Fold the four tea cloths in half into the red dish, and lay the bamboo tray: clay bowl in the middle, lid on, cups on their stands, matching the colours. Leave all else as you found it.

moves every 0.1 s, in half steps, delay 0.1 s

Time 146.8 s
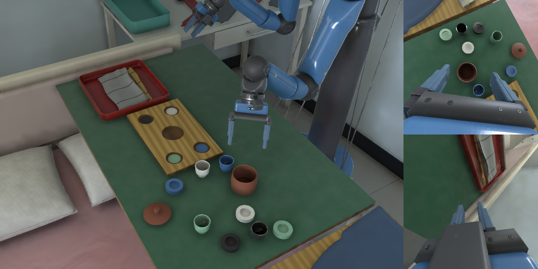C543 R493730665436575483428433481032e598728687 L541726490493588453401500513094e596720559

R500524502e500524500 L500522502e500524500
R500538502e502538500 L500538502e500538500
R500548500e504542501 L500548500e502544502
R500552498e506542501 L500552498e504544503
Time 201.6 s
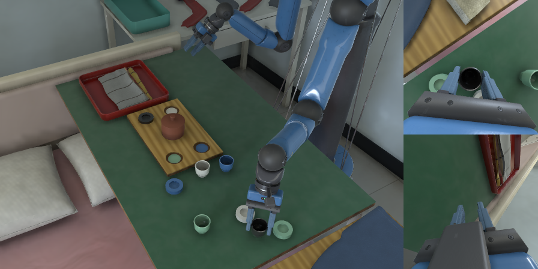C543 R493753665436575483428433481032e598751687 L549762439490593464403500525049e593725527

L500480500
L498480502
L495478505500502500500
L493478509500504500500
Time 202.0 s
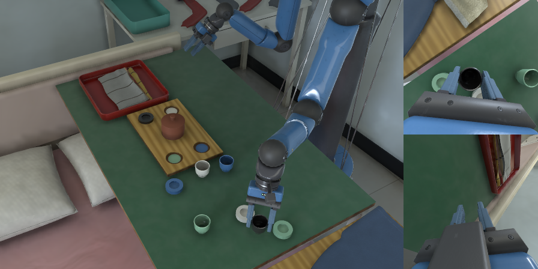C543 R493753665435575483428433481032e598751687 L548758439490593464403500525049e593725527

L488478514500506500500
L481478519500506500500
L478478525500504500500
L475478529500504500500
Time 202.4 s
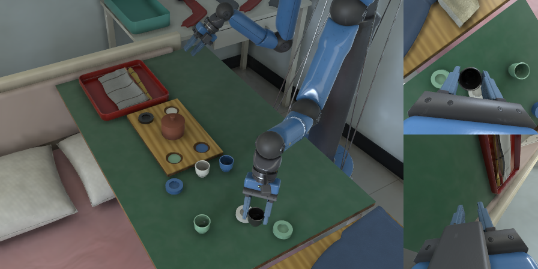C543 R493753665435575483428433481032e598751687 L545753442489593464404500529049e592725528

L473480532500506500500
L470484534500506500500
L468486534500506500500
L466488535500508500500
